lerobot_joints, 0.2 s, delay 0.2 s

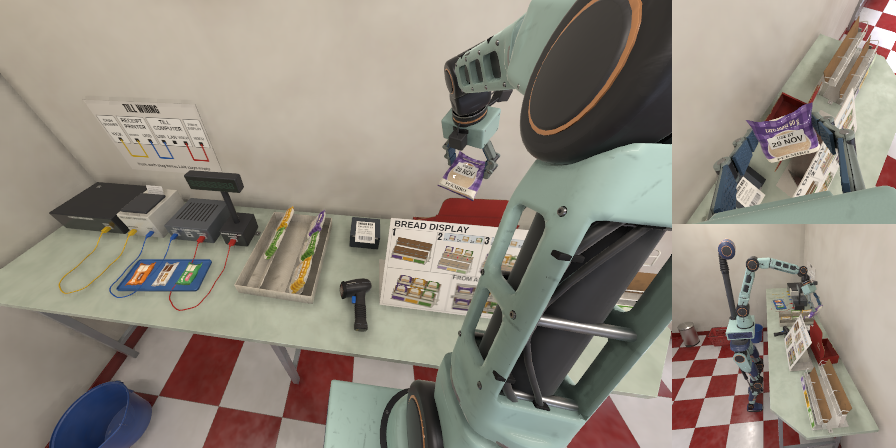R joints 0 14 -5 91 -29 53 53, 594 -156 412, 36 -43 -83, -71 -70 6, 89. Torso joints 436. Base. Camera 1 143 726, 71 8 -70, 12 -99 0
{"j1.pos": 0.3, "j2.pos": 13.9, "j3.pos": -4.7, "j4.pos": 91.3, "j5.pos": -28.7, "j6.pos": 53.4, "j7.pos": 52.6, "grip.pos": 65, "t1.pos": 436.0, "forward.pos": 0.0, "left.pos": 0.0, "turn_left.pos": 0.0}

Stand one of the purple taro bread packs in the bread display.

{"j1.pos": 0.2, "j2.pos": 13.9, "j3.pos": -4.7, "j4.pos": 91.3, "j5.pos": -28.8, "j6.pos": 53.4, "j7.pos": 52.7, "grip.pos": 64, "t1.pos": 436.0, "forward.pos": 0.0, "left.pos": 0.8, "turn_left.pos": 0.0}
